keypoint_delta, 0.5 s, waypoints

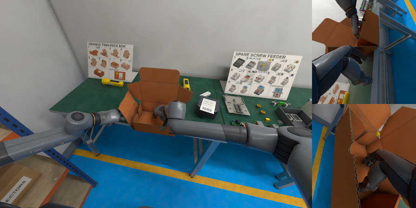R 31 533 439, 15 97 20, -68 -5 73, 70, tips 15 2 123, 27 87 125, 6 89 124, -16 90 121. L -206 511 415, 6 83 55, -92 26 -30, 58, tips 17 -10 124, 27 -84 125, 6 -83 124, -16 -84 121. Base. Head 9 43. Camera 1353, 0 68 73, 100 0 0

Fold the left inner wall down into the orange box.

R501510501498500500504503494t502502500i500502500m500500500r500500500 L501437530510501507526503482t500500500i500501500m500498500r500501500 B500500500 E501500
